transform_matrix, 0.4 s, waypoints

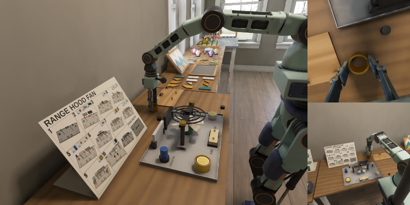R 690 15 34, -1 0 -100, -2 100 0, 56. Base. Camera 295 935 535, 35 -83 -44, -93 -37 -5
matrix: -1.000 -0.017 -0.006 0.690 -0.017 1.000 -0.001 0.015 0.006 -0.001 -1.000 0.034; gripper: 0.056
base: 0.000 0.000 0.000

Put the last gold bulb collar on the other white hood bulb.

matrix: -1.000 -0.016 0.008 0.653 -0.016 1.000 -0.001 0.017 -0.008 -0.001 -1.000 0.091; gripper: 0.046
